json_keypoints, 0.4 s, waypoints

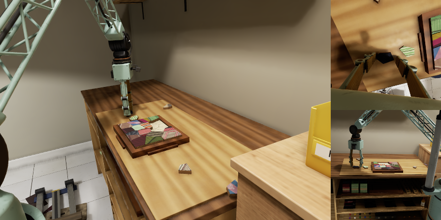R 504 731 845, 0 -1 -100, -40 -91 1, 81. Base. Camera 234 -412 1230, 37 87 -33, 91 -41 -7
{"arm": {"points": [504.4, 731.8, 965.4, 524.6, 777.5, 845.1, 483.7, 684.7, 845.7]}, "base": [0.0, 0.0, 0.000]}

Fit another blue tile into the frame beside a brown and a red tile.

{"arm": {"points": [503.9, 731.8, 961.0, 524.2, 777.8, 840.8, 483.3, 685.1, 841.2]}}
